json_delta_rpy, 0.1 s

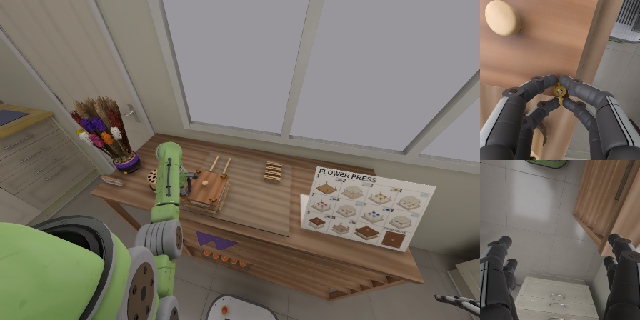R 236 -553 153, 0 0 -100, 98 22 0, 126, tips 18 -74 147, 18 74 147, -18 74 147, -18 -74 147. L 476 392 99, -1 0 -100, -99 -17 1, 1, tips 19 6 146, 18 -11 147, -18 -6 146, -18 11 147. Base. Camera 111 19 752, 69 18 -70, 25 -97 0

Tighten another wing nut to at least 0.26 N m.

{"left": {"grip": 0.01, "thumb": {"thumb_x": 0.0, "thumb_y": 1.5, "thumb_z": -0.3}, "index": {"index_x": 0.0, "index_y": -1.1, "index_z": 0.0}, "middle": {"middle_x": 0.0, "middle_y": -1.2, "middle_z": -0.3}, "ring": {"ring_x": 0.0, "ring_y": 1.1, "ring_z": -0.1}}}
